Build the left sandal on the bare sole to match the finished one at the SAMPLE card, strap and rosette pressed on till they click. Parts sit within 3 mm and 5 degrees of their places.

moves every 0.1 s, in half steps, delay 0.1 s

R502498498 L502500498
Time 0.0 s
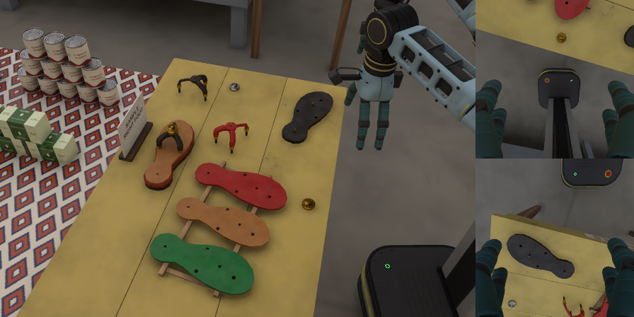C547 R587678507500600500503500400112t519434631i519566631m481566631r481434631e638636562 L562657425500600500497500600112t519566631i519434631m481434631r481566631e607616364

B502502500
B508508498
L502500496 B516516496
B524524495
B531530494
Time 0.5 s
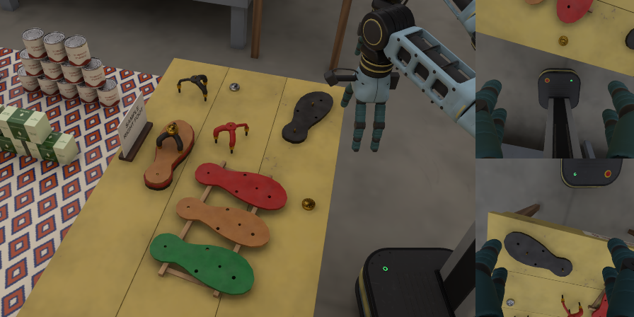C547 R584678504500600500502500400112t519434631i519566631m481566631r481434631e635636559 L558657422500600500498500600112t519566631i519434631m481434631r481566631e603616361

B538536492
B543542490
B546546490
B548547489
B550548489
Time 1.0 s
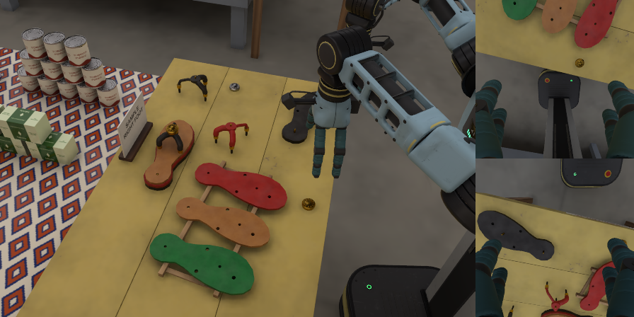C547 R564678485500600500499500400112t519434631i519566631m481566631r481434631e619636540 L536658404500600500501500600112t519566631i519434631m481434631r481566631e581616344

B550548489
B547546490
B543543491
B539538492
B533532493
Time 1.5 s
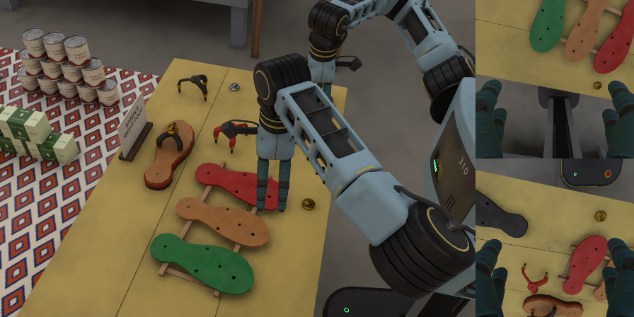C547 R542678464500600500495500400112t519434631i519566631m481566631r481434631e599636518 L511658385500600500504500600112t519566631i519434631m481434631r481566631e554616323

B526526494
B519519496
B511511498
hold
hold
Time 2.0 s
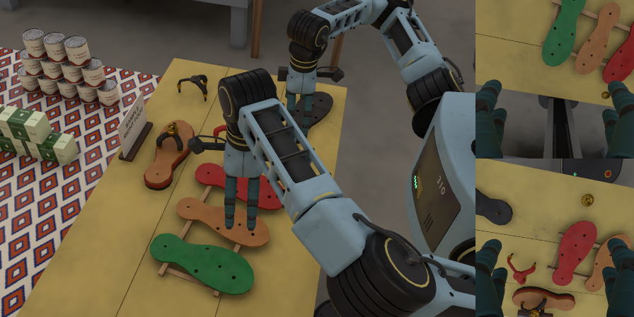C547 R532678455500600500494500400112t519434631i519566631m481566631r481434631e588636507 L499658376500600500506500600112t519566631i519434631m481434631r481566631e539616312

hold
hold
hold
hold
hold
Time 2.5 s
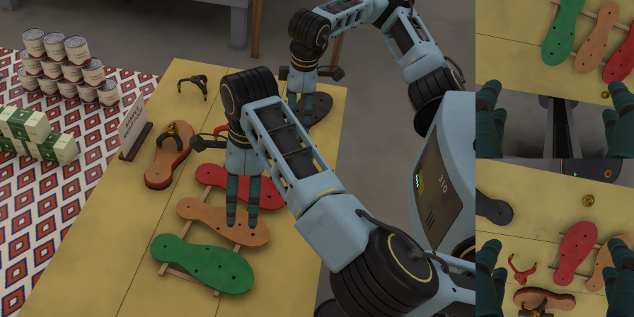C547 R532678456500600500494500400112t519434631i519566631m481566631r481434631e588636507 L500658377500600500506500600112t519566631i519434631m481434631r481566631e539616313

hold
R498518496t500504500i500496500m500496500r500504500
R487540493500502500500t500505500i500495500m500495500r500505500
R458562484500510500500
R427572474500518500500t500503501i500494502m500494502r500506502
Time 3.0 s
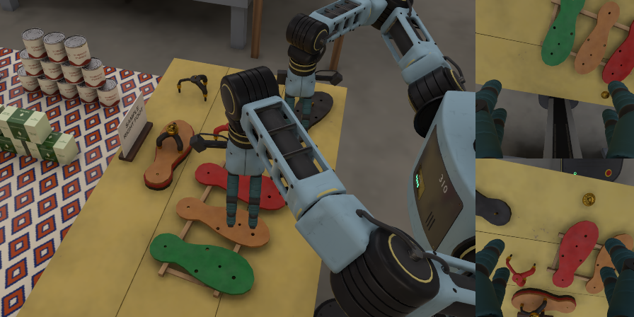C547 R531682456500600500493500400108t519438631i519562631m481562631r481438631e587637507 L500657377500600500506500600112t519566631i519434631m481434631r481566631e539616313

R396578465500528500500t500514503i500479504m500479504r500521504
R377580459500534502500t500505501i500493502m500493502r500507502
R375590457500536504500t500512502i500482502m500482502r500518502e386488434
R383598460500532504500t500493498i500510497m500510497r500490497e394502431
R410604467500524504500
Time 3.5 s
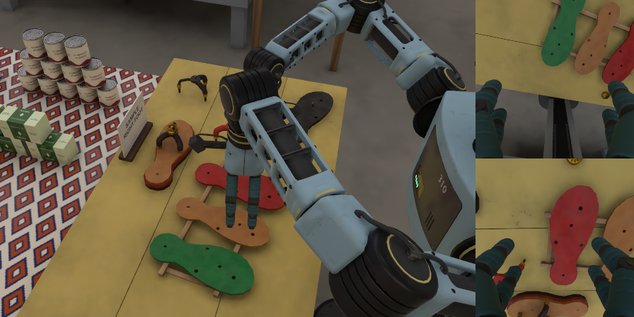C547 R509699448502600500473501404082t519449634i519547635m481547635r481453635e569633498 L500658377500600500506500600112t519566631i519434631m481434631r481566631e539616313

R439604478
R468590487i500507498m500507498r500493498
R487570495
R496542498498502504500
R500520498
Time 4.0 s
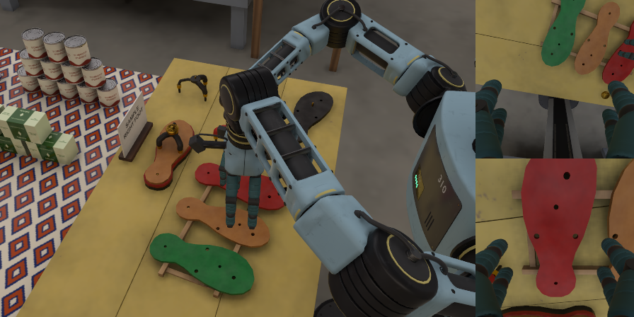C547 R498718445501600500465501406103t519441632i519559631m481559631r481441631e556638489 L500657377500600500506500600112t519566631i519434631m481434631r481566631e539616312

hold
R502500498500500502500
hold
hold
R502524498
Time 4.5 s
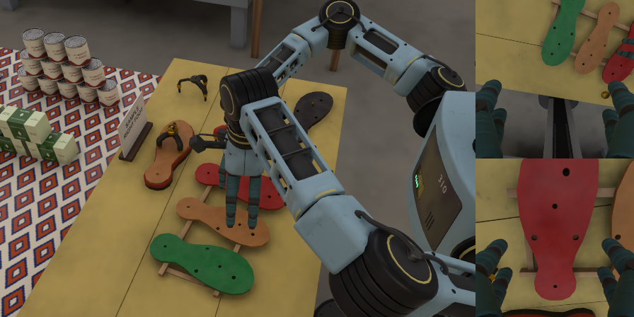C547 R498720445500600500465500406103t519441632i519560631m481560631r481440631e556639489 L500657377500600500506500600112t519566631i519434631m481434631r481566631e539616312

R502546498
R504558498
R502552498
R502540498
R502528500
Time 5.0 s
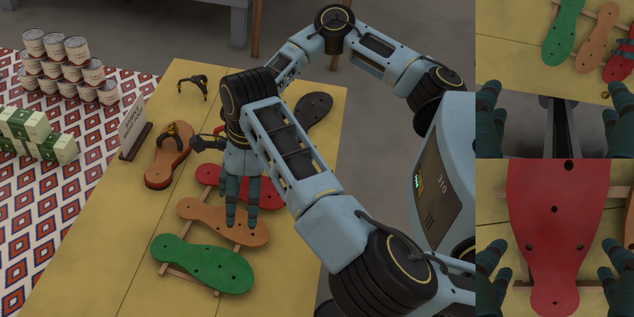C547 R498729445500600500465500406103t519441631i519560631m481560631r481440631e554642488 L500657377500600500506500600112t519566631i519434631m481434631r481566631e539616312

R502516498
hold
hold
R502498500
hold
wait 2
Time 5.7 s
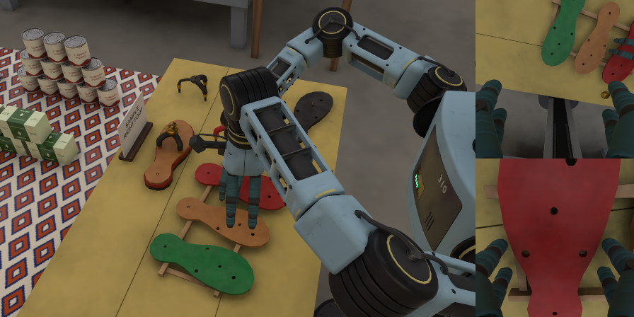C547 R498732445500600500465500406103t519441631i519560631m481560631r481440631e553644487 L500657377500600500506500600112t519566631i519434631m481434631r481566631e539616312

R504498498
R504496498
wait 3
Rt500505500i500495500m500495500r500505500
Rt500511500i500489500m500489500r500511500
Ri500489500m500489500r500511500
